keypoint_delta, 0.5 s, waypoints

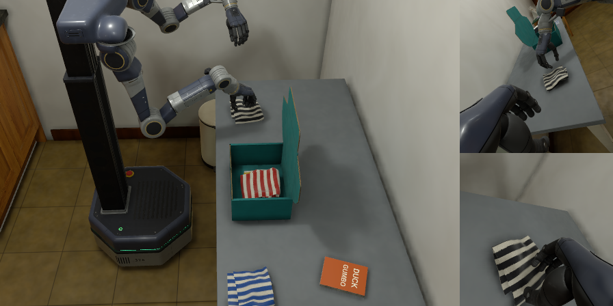R 38 1177 1515, 3 100 3, 73 -4 69, 35, tips 15 22 124, 21 72 126, 4 72 125, -12 73 122, -28 75 109. L 16 1072 1846, 6 98 -17, -36 18 92, 41, tips 14 -18 124, 21 -75 125, 4 -75 125, -13 -76 122, -28 -78 109. Base. Camera 2044, 0 69 72, 100 0 0

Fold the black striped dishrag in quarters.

R506548491505499501495499499t500501500i500500500m500500500r500500500l500499500 L500500500t500500500i500501500m500500500r500501500l500500500 B500500500
